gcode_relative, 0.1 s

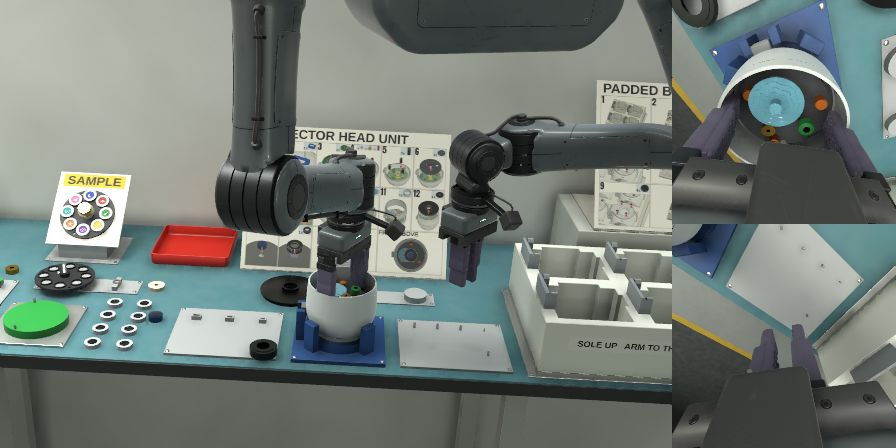R 146 -106 157, 0 0 -100, 48 -88 0, 19. L 237 71 102, 0 -1 -100, 64 -77 0, 90. Base. Camera -967 487 780, 87 -29 -40, -30 -95 4

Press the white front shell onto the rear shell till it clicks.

T2 G91 G1 X0.3 Y-0.6 Z1.4 A0.0 B0.0 C0.0 S94.0
